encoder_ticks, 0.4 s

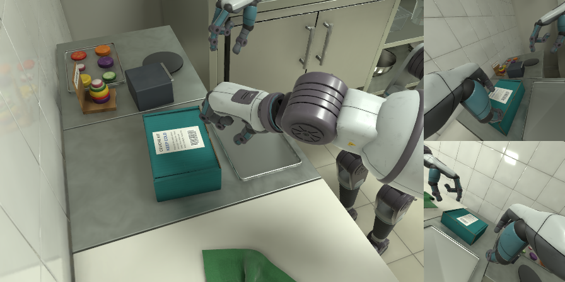R joints 11 54 1 143 24 -66 49, 554 -294 192, 39 12 -92, 92 -5 38, 34, tips 21 21 153, 22 96 154, 8 54 93. L joints 82 38 -70 97 91 -42 -13, 723 -48 173, 0 -37 -93, -46 83 -33, 35, tips 22 -20 153, 22 -96 155, 8 -54 93. Torso joints 518. Base. Camera 1026 397 670, -37 -60 -71, -85 53 -1
2169,2663,2061,3674,2323,1295,2601,34,21,21,153,22,96,154,8,54,93,2976,2478,1254,3153,3079,1572,1902,35,22,-20,153,22,-96,155,8,-54,93,518,0,0,2048

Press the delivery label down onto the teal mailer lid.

2170,2663,2060,3673,2323,1294,2601,34,21,21,153,22,95,154,8,54,93,2967,2574,1274,3239,3033,1581,1991,34,21,-20,153,22,-96,155,8,-55,93,518,0,0,2048
